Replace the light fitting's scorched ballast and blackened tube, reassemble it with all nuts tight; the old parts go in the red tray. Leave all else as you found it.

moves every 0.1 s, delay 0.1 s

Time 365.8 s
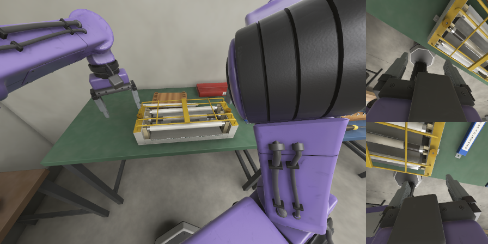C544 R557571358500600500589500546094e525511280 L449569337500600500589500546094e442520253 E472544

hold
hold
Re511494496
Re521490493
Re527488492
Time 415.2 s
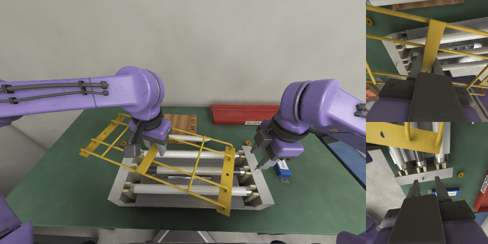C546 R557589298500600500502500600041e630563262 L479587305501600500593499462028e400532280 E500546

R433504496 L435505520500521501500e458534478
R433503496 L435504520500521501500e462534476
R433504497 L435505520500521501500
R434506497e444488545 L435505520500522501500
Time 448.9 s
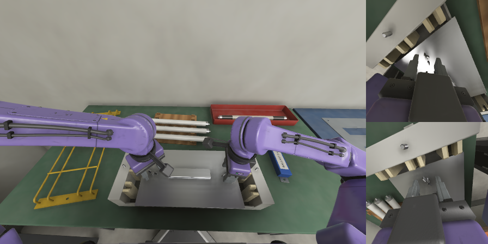C546 R540609295500600500473500404043e619577282 L475609296500600500582500557043e401524270 E500546

R500499500500568500500 L500500500500568500500
R500499500500568500500e503482494 L500500500500568500500e488527517
R500499500500568500500 L500500501500568500500
R500500500500569500500 L500501500500568500500e490526515
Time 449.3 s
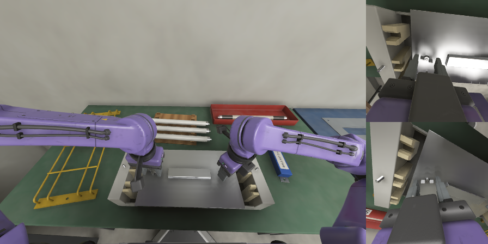C546 R540609295500600500407500464043e621569280 L475609296500600500595500468043e395536278 E500546

R500500500500569500500 L500501500500568500500
R500500500500568500500e501486495 L500500500500568500500e493525512
R500500500500568500500 L500500500500568500500
R500500500500568500500 L500500500500568500500e495525511
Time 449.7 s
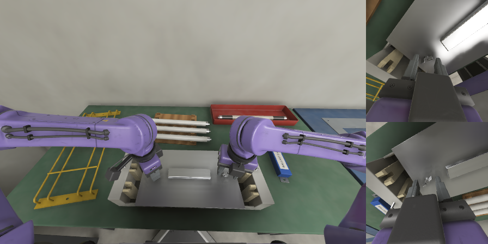C546 R540609295500600500406500535043e622564279 L475609296500600500550500413043e393542281 E500546

R500500500500568500500 L500500500500568500500
R500500500500568500500e500486495 L500500500500569500500
R500500500500568500500 L500501500500569500500
R500500500500569500500 L500501500500568500500e498524509
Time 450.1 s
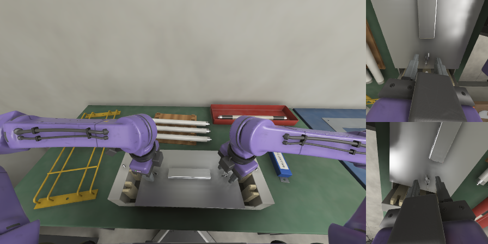C546 R540609295500600500472500596043e622558276 L475609296500600500460500408043e392552286 E500546

R500500500500569500500 L500500500500568500500
R500500499499569500500e498486495 L500500500500568500500e499525508
R500500499499568500500 L500500500500568500500
R500500500499568500500 L500501500500568500500
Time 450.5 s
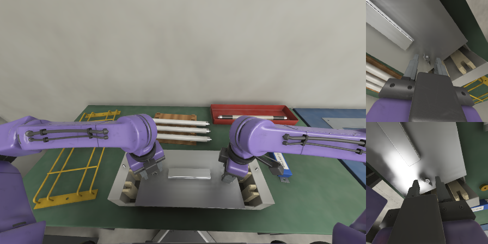C546 R540609295500600500543500590043e621554275 L475609296500600500410500457043e391558288 E500546

R500500500500568500500e497485494 L500500500500568500500e501524507
R500500500500568500500 L500500499500569499500
R500500500500568500500e497486494 L500500499500569499500
R500500500500569500500 L500501500500568500500
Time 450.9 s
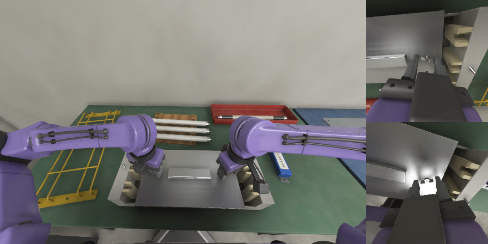C546 R540609295500600500598500520043e620547272 L475609296500600499412501547043e392568291 E500546

R500499500500569500500e496484493 L500501500501568500500e505526506
R500500500500569500500 L500500500501568500500
R500500500500568500500 L500500500500568500500e505528505
R500500500500563500500 L500500500500563500500
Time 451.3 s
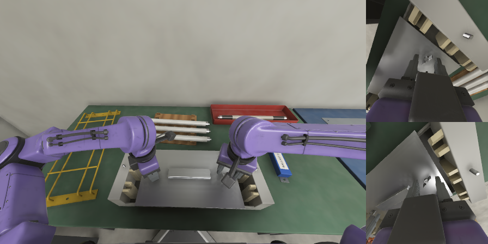C546 R540609295500600500586500450043e619543270 L475609296500600500465500594043e393575292 E500546

R500500500500554500500e494485492 L500501500500555500500
R500500500500539500500 L500500500500539500500
R500499500500522500500 L500500500500522500500
hold
